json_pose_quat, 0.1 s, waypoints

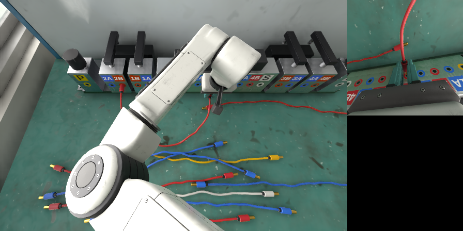R 783 62 82, 24 0 -97, 0 100 0, 15. Base. Head 0 67. Camera 500 195 542, 39 0 -92, 0 -100 0
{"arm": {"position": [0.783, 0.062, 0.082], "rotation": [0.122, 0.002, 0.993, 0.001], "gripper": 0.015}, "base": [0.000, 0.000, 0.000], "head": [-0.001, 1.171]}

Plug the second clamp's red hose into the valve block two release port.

{"arm": {"position": [0.792, 0.061, 0.083], "gripper": 0.000}, "head": [-0.005, 1.167]}
